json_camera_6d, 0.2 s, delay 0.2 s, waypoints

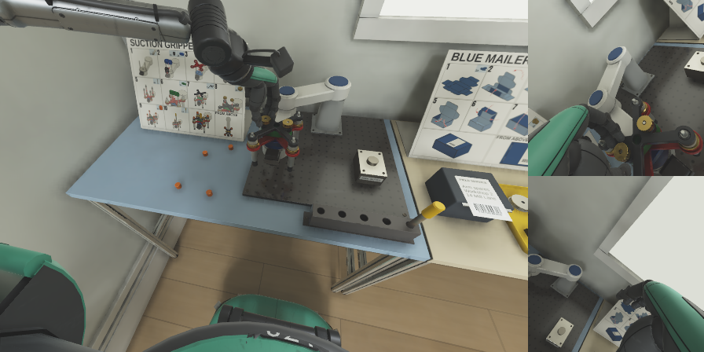R 288 -246 153, 3 60 80, 19 -79 59, 96, tips 15 -12 123, 21 106 124, 4 106 125, -13 107 122, -28 104 102. L 1 -140 463, 3 60 80, -52 69 -50, 28, tips 15 -25 124, 24 -68 125, 6 -68 125, -10 -41 62, -22 -40 56. Base. Head 11 45. Camera 480, -3 -60 -80
{"right": {"position": [0.288, -0.246, 0.153], "rotation": [-0.981, -0.132, 0.141, 0.190, -0.787, 0.587], "gripper": 0.096, "thumb": [0.015, -0.012, 0.123], "index": [0.021, 0.106, 0.124], "middle": [0.004, 0.106, 0.125], "ring": [-0.013, 0.107, 0.122], "little": [-0.028, 0.104, 0.102]}, "left": {"position": [0.001, -0.140, 0.463], "rotation": [0.852, 0.402, -0.335, -0.522, 0.688, -0.504], "gripper": 0.028, "thumb": [0.015, -0.025, 0.124], "index": [0.024, -0.068, 0.125], "middle": [0.006, -0.068, 0.125], "ring": [-0.010, -0.041, 0.062], "little": [-0.022, -0.040, 0.056]}, "base": [0.000, 0.000, 0.000], "head": [0.194, 0.784]}

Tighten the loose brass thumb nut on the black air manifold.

{"right": {"position": [0.289, -0.246, 0.153], "rotation": [-0.981, -0.136, 0.136, 0.191, -0.786, 0.588], "gripper": 0.096, "thumb": [0.015, -0.012, 0.123], "index": [0.021, 0.106, 0.124], "middle": [0.004, 0.106, 0.125], "ring": [-0.013, 0.107, 0.122], "little": [-0.028, 0.104, 0.102]}, "left": {"position": [0.001, -0.140, 0.463], "rotation": [0.952, -0.255, 0.169, 0.305, 0.753, -0.583], "gripper": 0.028, "thumb": [0.015, -0.025, 0.124], "index": [0.024, -0.069, 0.125], "middle": [0.006, -0.067, 0.125], "ring": [-0.010, -0.041, 0.065], "little": [-0.021, -0.039, 0.059]}, "base": [0.000, 0.000, 0.000], "head": [0.194, 0.784]}
